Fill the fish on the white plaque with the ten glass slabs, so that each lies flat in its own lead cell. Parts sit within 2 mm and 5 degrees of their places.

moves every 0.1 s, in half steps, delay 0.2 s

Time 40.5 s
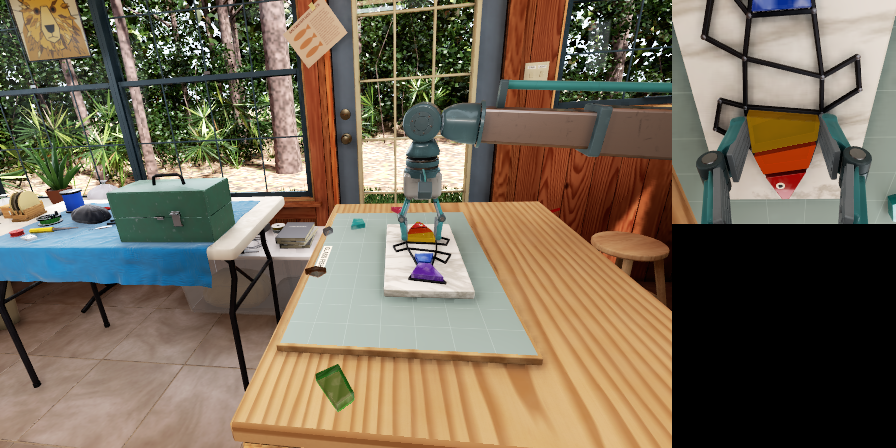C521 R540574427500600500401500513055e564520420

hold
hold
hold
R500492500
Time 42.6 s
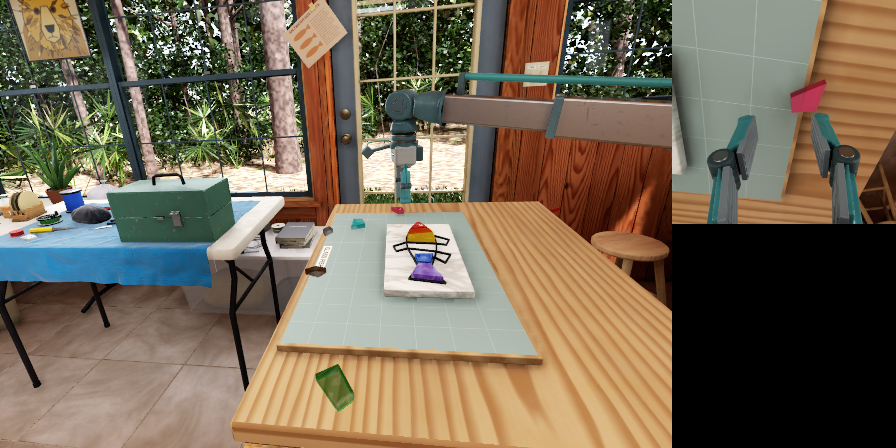C521 R541570482500600500501500600044e562515469

hold
hold
hold
R500508500
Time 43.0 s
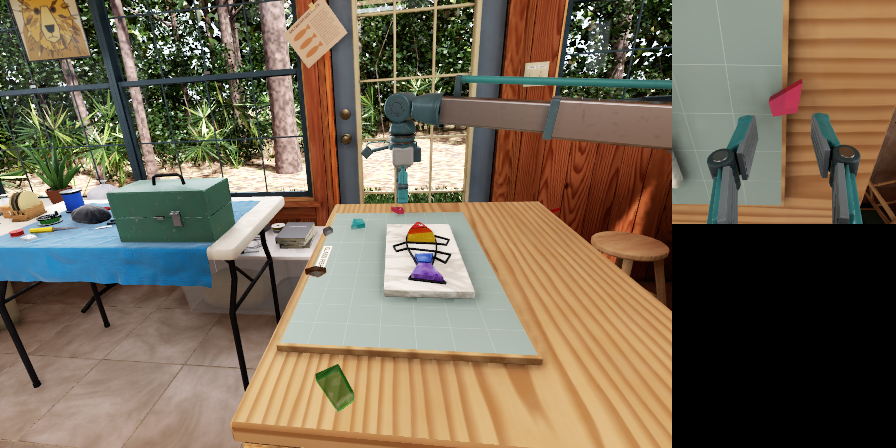C521 R541571485500600500510500599044e562516472

R500516500
R500526500500498500500
R500530500
R500530500
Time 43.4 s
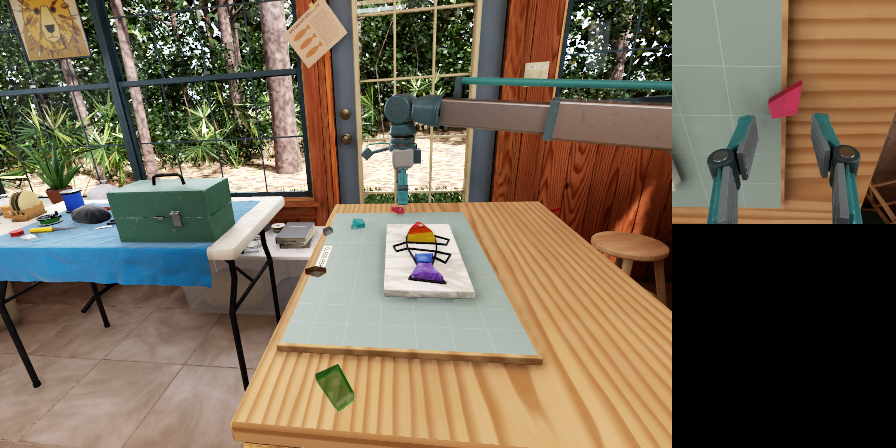C521 R541572485500600500510500599044e562517472

R500524500
R500518500
R500510500500500500477
hold
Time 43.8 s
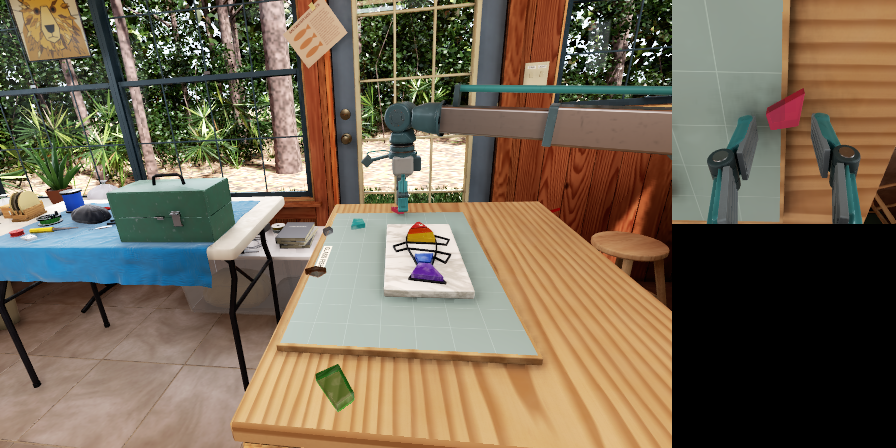C521 R541577485500600500509500600044e562521472

hold
hold
hold
hold
